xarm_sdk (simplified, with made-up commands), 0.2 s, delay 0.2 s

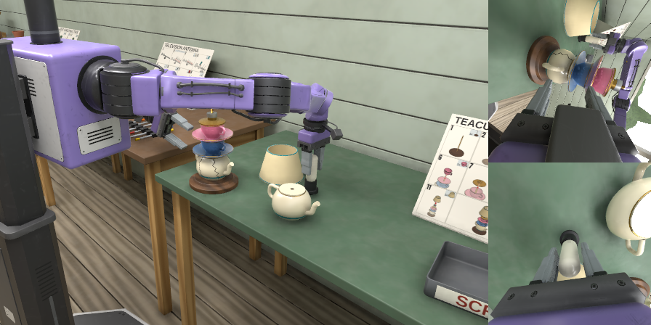R 574 -426 87, 0 0 -100, -99 16 0, 44. L 439 -33 140, 8 -91 -40, 3 -40 92, 66. Base. Camera -458 -942 594, 74 55 -40, 60 -80 0
right.set_servo_cartesian([573.6, -425.6, 87.4, 180.0, -0.2, -99.2])
right.set_gripper_position(396)
left.set_servo_cartesian([438.9, -32.6, 140.1, 113.4, -0.1, 5.0])
left.set_gripper_position(596)
base.move(0.0, 0.0, 0.0)

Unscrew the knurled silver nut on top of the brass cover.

right.set_servo_cartesian([570.4, -418.2, 151.5, 180.0, -0.2, -104.8])
left.set_servo_cartesian([438.8, -32.5, 140.2, 113.4, -0.1, 5.0])
